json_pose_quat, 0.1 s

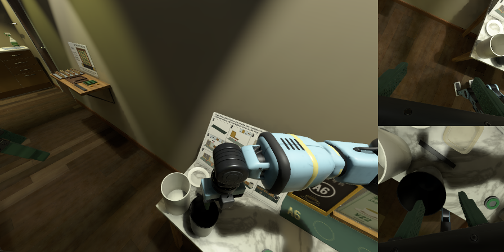R 362 -59 169, 0 0 -100, 28 -96 0, 58. L 343 421 393, 39 -15 -91, -34 -94 0, 110. Base. Camera 165 10 632, 78 9 -62, 12 -99 0
{"right": {"position": [0.362, -0.059, 0.169], "rotation": [0.001, -0.990, -0.140, 0.001], "gripper": 0.058}, "left": {"position": [0.343, 0.421, 0.393], "rotation": [0.040, 0.962, -0.171, 0.211], "gripper": 0.110}, "base": [0.000, 0.000, 0.000]}

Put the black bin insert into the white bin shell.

{"right": {"position": [0.354, -0.026, 0.162], "rotation": [0.005, -0.992, -0.126, 0.001]}}
